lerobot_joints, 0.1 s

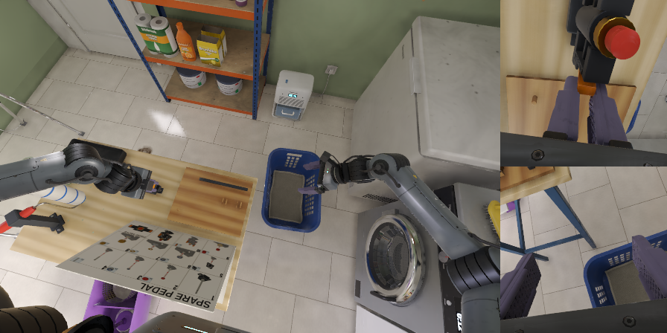R joints 50 40 -72 75 -57 12 -149, 498 -136 94, -3 65 -76, 99 -8 -11, 94. L joints 81 82 -118 120 -49 -24 29, 333 404 123, 17 0 -99, 99 -1 17, 15. Torso joints 538. Base. Camera 214 13 845, 35 8 -93, 23 -97 0
{"right_j1.pos": 50.4, "right_j2.pos": 39.6, "right_j3.pos": -71.9, "right_j4.pos": 75.0, "right_j5.pos": -57.0, "right_j6.pos": 11.9, "right_j7.pos": -148.7, "right_grip.pos": 100, "left_j1.pos": 81.0, "left_j2.pos": 82.3, "left_j3.pos": -117.8, "left_j4.pos": 120.4, "left_j5.pos": -48.7, "left_j6.pos": -23.8, "left_j7.pos": 29.4, "left_grip.pos": 16, "t1.pos": 538.1, "forward.pos": 0.0, "left.pos": 0.0, "turn_left.pos": 0.0}

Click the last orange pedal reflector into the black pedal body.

{"right_j1.pos": 50.4, "right_j2.pos": 39.6, "right_j3.pos": -71.9, "right_j4.pos": 75.0, "right_j5.pos": -57.0, "right_j6.pos": 11.9, "right_j7.pos": -148.7, "right_grip.pos": 100, "left_j1.pos": 80.8, "left_j2.pos": 82.0, "left_j3.pos": -117.9, "left_j4.pos": 120.1, "left_j5.pos": -48.3, "left_j6.pos": -23.8, "left_j7.pos": 29.2, "left_grip.pos": 7, "t1.pos": 538.1, "forward.pos": 0.0, "left.pos": 0.0, "turn_left.pos": 0.0}
